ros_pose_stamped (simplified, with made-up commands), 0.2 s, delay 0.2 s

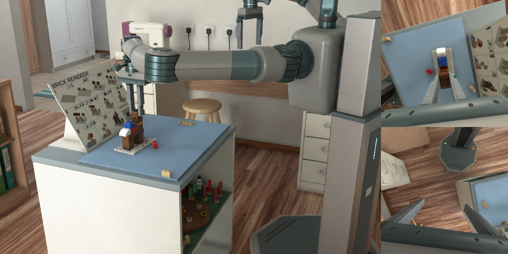R 507 -127 330, 0 0 -100, 0 100 0, 128. L 553 510 147, 0 0 -100, 96 28 0, 30. Camera -719 1439 685, 67 -65 -36, -70 -72 -2
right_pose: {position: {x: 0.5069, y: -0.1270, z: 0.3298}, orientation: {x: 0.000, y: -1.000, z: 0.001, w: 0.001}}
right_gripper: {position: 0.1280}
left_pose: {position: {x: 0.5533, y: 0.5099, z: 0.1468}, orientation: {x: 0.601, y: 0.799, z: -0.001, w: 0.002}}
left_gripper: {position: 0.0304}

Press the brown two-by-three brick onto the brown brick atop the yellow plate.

right_pose: {position: {x: 0.5065, y: -0.1269, z: 0.3300}, orientation: {x: 0.000, y: -1.000, z: 0.000, w: 0.001}}
left_pose: {position: {x: 0.5519, y: 0.5095, z: 0.1295}, orientation: {x: 0.601, y: 0.799, z: -0.001, w: 0.002}}
left_gripper: {position: 0.0014}
